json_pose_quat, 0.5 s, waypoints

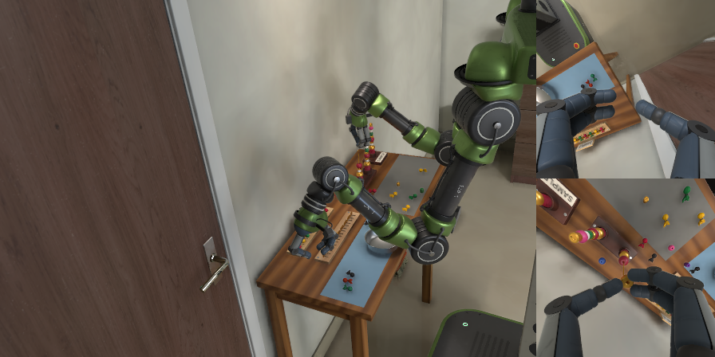R 590 -181 990, -1 0 -100, -77 64 1, 7, tips 0 -12 129, 12 11 131, -12 12 131. L 424 489 1030, -1 0 -100, 51 86 -1, 24, tips 0 21 130, 12 -20 131, -12 -20 131. Base. Camera -116 1335 1880, 52 -68 -51, -83 -53 -15
{"right": {"position": [0.590, -0.181, 0.990], "rotation": [0.004, 0.423, -0.906, -0.002], "gripper": 0.007, "thumb": [0.000, -0.012, 0.129], "index": [0.012, 0.011, 0.131], "middle": [-0.012, 0.012, 0.131]}, "left": {"position": [0.424, 0.489, 1.030], "rotation": [0.004, -0.264, -0.964, 0.002], "gripper": 0.024, "thumb": [0.000, 0.021, 0.130], "index": [0.012, -0.020, 0.131], "middle": [-0.012, -0.020, 0.131]}, "base": [0.000, 0.000, 0.000]}

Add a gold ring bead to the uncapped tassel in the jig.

{"right": {"position": [0.599, -0.180, 0.962], "rotation": [0.003, 0.430, -0.903, 0.000], "gripper": 0.003, "thumb": [0.000, -0.010, 0.128], "index": [0.012, 0.009, 0.130], "middle": [-0.012, 0.010, 0.130]}}
